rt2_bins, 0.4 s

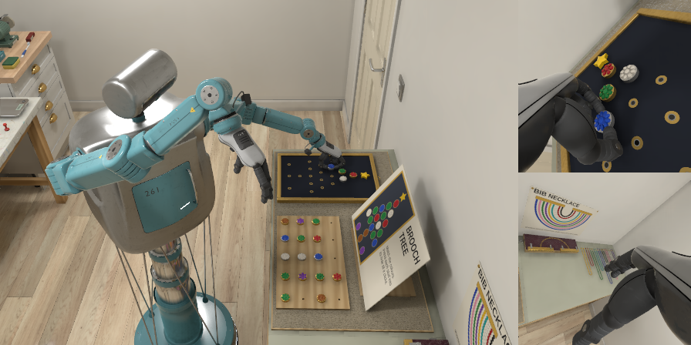R 505 56 621, 0 0 -100, 100 0 0, 96, tips 15 -12 123, 21 106 124, 4 106 125. L 107 748 25, 1 0 -100, -64 -77 0, 15, tips 17 -26 107, 18 -66 108, 6 -45 63. Base. Camera 1201 -436 1386, -61 45 -65, 61 79 -3

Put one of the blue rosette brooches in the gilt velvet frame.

0 128 128 128 128 128 128 0 128 128 128 128 128 128 128 128 128 128 128 126 128 128 128 255 128 129 128 128 127 128 128 128 128 128 128 128
